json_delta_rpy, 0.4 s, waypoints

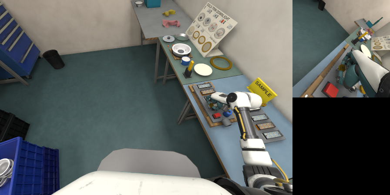R 476 -376 62, 0 0 -100, 88 48 0, 9, tips 16 30 107, 19 62 108, 7 45 63, -10 43 56, -22 42 50. Base. Camera 64 -1 709, 57 4 -82, 7 -100 0

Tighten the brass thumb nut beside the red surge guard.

{"arm": {"position": {"x": -0.4, "y": 0.3, "z": 0.4}, "rotation": {"roll": -0.3, "pitch": 0.1, "yaw": -9.6}, "grip": 0.00, "thumb": {"thumb_x": 8.7, "thumb_y": 20.1, "thumb_z": -11.1}, "index": {"index_x": 3.1, "index_y": -19.1, "index_z": -11.0}, "middle": {"middle_x": 0.0, "middle_y": 0.1, "middle_z": 0.0}, "ring": {"ring_x": -0.1, "ring_y": 0.3, "ring_z": -0.4}, "little": {"little_x": 0.4, "little_y": 0.0, "little_z": 0.0}}}
